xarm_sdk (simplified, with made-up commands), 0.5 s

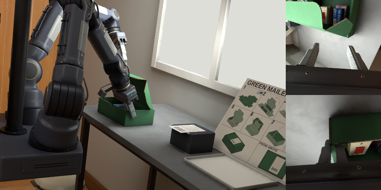R 450 26 54, 48 3 -88, -6 100 0, 9. L 515 286 222, 5 -59 -81, -3 81 -59, 60. Base. Camera -486 -1507 524, 52 82 -21, 85 -51 13
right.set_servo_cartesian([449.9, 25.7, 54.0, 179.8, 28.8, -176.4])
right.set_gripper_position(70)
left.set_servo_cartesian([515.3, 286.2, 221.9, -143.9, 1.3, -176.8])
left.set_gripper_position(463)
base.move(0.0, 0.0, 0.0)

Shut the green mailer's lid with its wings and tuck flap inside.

right.set_servo_cartesian([451.1, 25.9, 53.3, 179.8, 28.7, -178.0])
right.set_gripper_position(232)
left.set_servo_cartesian([515.2, 285.9, 222.0, -143.9, 1.3, -176.8])
